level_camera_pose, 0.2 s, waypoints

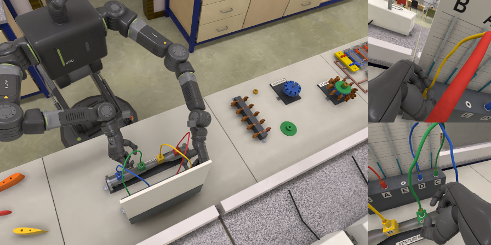R -124 999 421, 61 79 -9, -15 0 -99, 13, tips 17 27 106, 17 67 107, 6 44 74, -10 40 66, -21 39 59. L 83 997 364, -58 55 -61, -71 3 70, 0, tips 19 -36 106, 19 -55 106, 7 -44 64, -10 -41 57, -22 -41 52. Base. Camera 1120, 6 86 51, 100 -7 0
R469750355561579491485500401013t500500500i500500500m500500500r500500500l500500500 L521749341442555439429503570000t500500500i500500500m500500500r500500500l500500500 B500500500

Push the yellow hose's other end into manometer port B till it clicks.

R469750355561579491485500401014t500499500i500501500 L520750341442555439429503570000t499498499i500501500m500499501r500499501l500500501
